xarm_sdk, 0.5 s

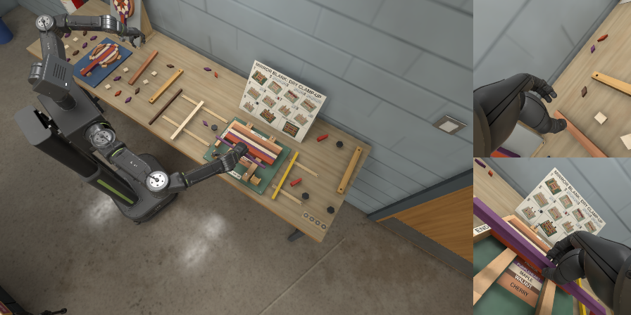R 534 -557 141, 21 7 -98, 94 26 22, 7, tips 13 28 104, 20 48 105, 5 47 105, -9 36 47, -18 35 43. L 523 287 231, 0 0 -100, -100 0 0, 40, tips 13 -13 104, 20 -66 105, 5 -65 105, -9 -34 55, -18 -33 50. Base. Camera 158 -966 1355, 26 30 -92, 75 -66 0
right.set_servo_cartesian([534.0, -556.6, 141.4, 167.2, -0.7, 105.3])
right.set_gripper_position(73)
right.move_thumb(13.0, 28.1, 104.2)
right.move_index(20.0, 47.9, 104.9)
right.move_middle(4.9, 47.3, 104.6)
right.move_ring(-8.5, 35.7, 47.0)
right.move_little(-18.2, 35.0, 42.9)
left.set_servo_cartesian([522.6, 286.9, 231.5, 179.9, 0.1, -89.8])
left.set_gripper_position(419)
left.move_thumb(12.8, -13.2, 104.5)
left.move_index(19.8, -65.7, 105.1)
left.move_middle(5.5, -65.3, 105.2)
left.move_ring(-8.5, -34.3, 55.2)
left.move_little(-18.1, -33.0, 50.0)
base.move(0.0, 0.0, 0.0)

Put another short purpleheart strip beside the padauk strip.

right.set_servo_cartesian([546.9, -556.0, 126.2, 167.0, -0.2, 105.1])
right.set_gripper_position(0)
right.move_thumb(13.6, 47.1, 97.2)
right.move_index(18.4, 39.7, 101.8)
right.move_middle(4.4, 37.9, 99.8)
right.move_ring(-8.6, 35.9, 46.7)
right.move_little(-17.8, 34.2, 43.6)
left.set_servo_cartesian([522.5, 287.1, 231.4, 179.9, 0.0, -89.8])
left.set_gripper_position(417)
left.move_thumb(12.7, -13.1, 104.2)
left.move_index(19.8, -65.9, 105.0)
left.move_ring(-8.6, -34.3, 54.6)
left.move_little(-17.9, -33.0, 50.1)
base.move(-0.1, -0.2, 0.0)
